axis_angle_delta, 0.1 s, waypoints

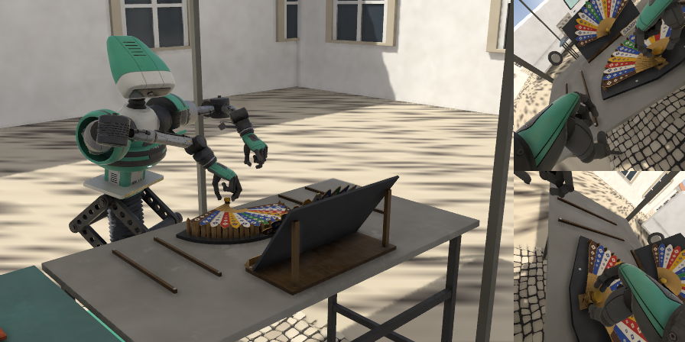R 466 -50 83, -1 -1 -100, 89 46 -2, 33, tips 15 23 124, 24 71 125, 6 71 125, -10 40 66, -21 39 60. L 456 202 120, 0 0 -100, -91 41 0, 17, tips 17 -24 107, 17 -69 108, 7 -43 74, -10 -40 66, -21 -39 60. Base. Camera 1425 -1797 757, -41 87 -28, 90 43 -1

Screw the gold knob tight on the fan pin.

right position: 0.1 0.0 0.1; rotation: 0.03 0.00 1.00 29.1; gripper: 3.2; thumb: -0.1 0.0 0.0; index: 0.0 -0.1 0.0; middle: 0.0 -0.1 0.0; little: 0.0 0.0 0.0
left position: -0.1 0.0 0.0; index: 0.0 0.0 0.0; middle: 0.0 0.0 0.0; little: 0.0 0.0 0.0
base: 0.0 0.0 0.0
